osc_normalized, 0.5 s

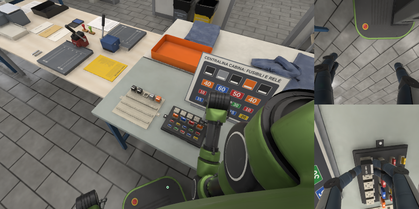R 350 -402 870, -6 8 -99, -65 75 10, 21, tips 0 -18 144, 12 21 146, -12 20 146. L 129 253 630, 4 2 -100, -99 11 -4, 126, tips 0 75 145, 12 -74 147, -12 -74 147. Base. Head -21 56. Camera 97 -25 1566, 52 -20 -83, -35 -94 0

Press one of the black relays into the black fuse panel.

[-0.001, 0.002, -0.067, 0.000, 0.000, 0.000, 0.90, 0.000, -0.006, 0.006, 0.000, -0.007, -0.004, 0.000, 0.000, -0.007, -0.002, 0.001, 0.000, 0.000, 0.000, 0.000, -1.00, 0.000, 0.000, 0.000, 0.000, 0.000, 0.000, 0.000, 0.000, 0.000, 0.000, 0.000, 0.000, 0.000, 0.000]
